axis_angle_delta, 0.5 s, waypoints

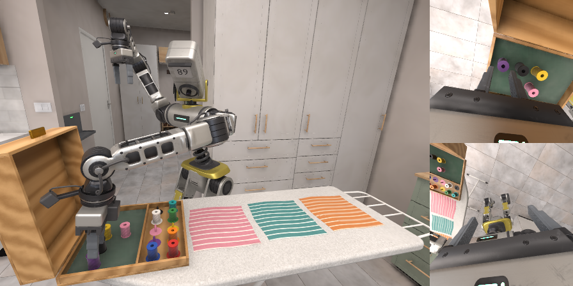R 316 -129 1338, 0 0 -100, 0 -100 0, 110. L 603 288 947, 12 -8 -99, -56 -83 0, 34. Base. Camera 708 748 1310, -72 -64 -26, -67 74 2

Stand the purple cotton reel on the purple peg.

right position: 0.1 -0.1 0.0
left position: 0.8 -0.6 -2.8; rotation: 0.73 0.66 0.18 0.4
base: 0.0 0.0 0.0
